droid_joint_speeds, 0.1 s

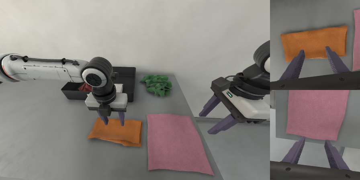R joints 100 64 -83 127 102 -100 -28, 348 -254 148, 0 0 -100, 100 4 0, 59. L joints 99 38 -94 125 97 -87 89, 341 120 92, 0 0 -100, 4 -100 0, 63. Torso joints 300. Base. Head 6 43. Camera 153 8 474, 73 7 -68, 10 -100 0

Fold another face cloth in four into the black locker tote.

[0.00, 0.00, 0.00, 0.00, 0.00, 0.00, 0.00, 0.54, -0.03, 0.00, -0.02, 0.00, -0.04, 0.02, 0.00, 0.51, 0.000, 0.000, 0.000, 0.00, 0.00, 0.00]
